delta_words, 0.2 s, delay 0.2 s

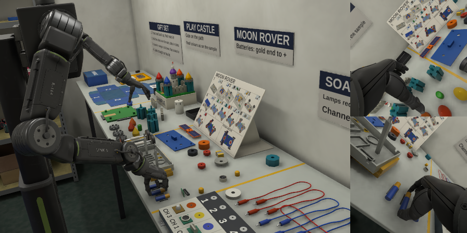R -119 638 993, 0 100 0, 93 0 38, 30, tips 13 10 104, 13 67 105, 5 37 58, -8 34 53, -17 33 47. L -230 489 1612, 0 100 0, -98 0 -21, 81, tips 13 10 103, 18 -89 104, 3 -90 105, -11 -90 102, -24 -88 86. Base. Camera 1451, -3 35 94, 100 9 0

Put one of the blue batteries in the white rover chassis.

R left 1 up 19 tipaway 0 close 15t501514498i501486498m500500496r500500497l500500497 B500500500
